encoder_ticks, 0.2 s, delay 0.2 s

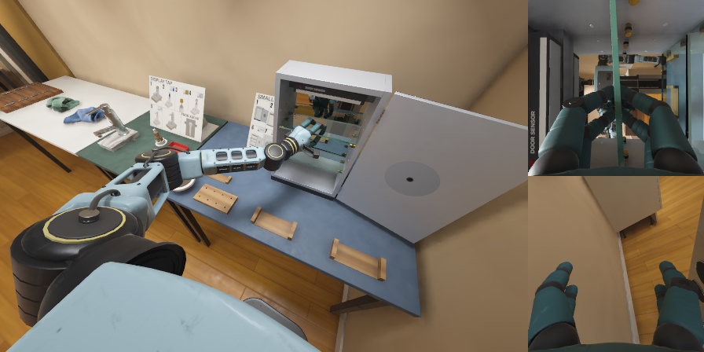R joints -10 5 -34 33 18 -87 -51, -76 -239 616, -89 -22 -40, -1 89 -46, 112, tips 19 -66 131, 19 66 131, -19 66 131, -19 -66 131. L joints 54 45 -72 95 139 29 -74, 683 141 1115, 95 -32 3, 4 1 -100, 0, tips 19 8 129, 19 -7 131, -19 -5 130, -19 10 128. Torso joints 782. Base. Camera 120 40 1479, 56 33 -76, 50 -87 0
1940,2109,1659,2427,2257,1057,1466,112,19,-66,131,19,66,131,-19,66,131,-19,-66,131,2667,2564,1229,3124,3634,2376,1201,0,19,8,129,19,-7,131,-19,-5,130,-19,10,128,782,0,0,2048

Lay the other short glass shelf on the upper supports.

1940,2108,1659,2426,2257,1058,1466,112,19,-66,131,19,66,131,-19,66,131,-19,-66,131,2666,2563,1219,3113,3625,2365,1193,0,19,-15,117,19,35,88,-19,33,94,-19,-18,113,782,0,0,2048
